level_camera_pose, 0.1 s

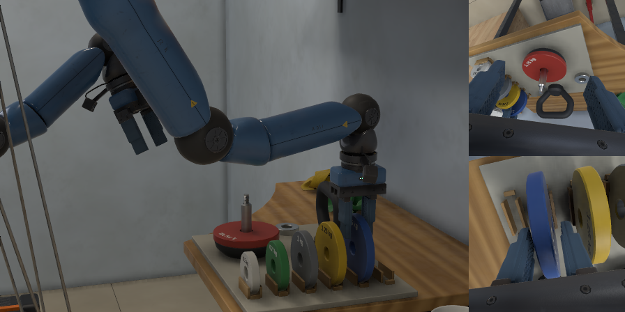R 227 467 1414, 0 100 0, -96 0 -27, 34. L -184 343 1642, 41 90 -16, 30 3 95, 94. Base. Camera 580, 0 22 98, 100 1 0
R557617604500600500404500473034 L454586661541590484530503595094 B500500500

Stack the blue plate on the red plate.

R557617604500600500404500473000
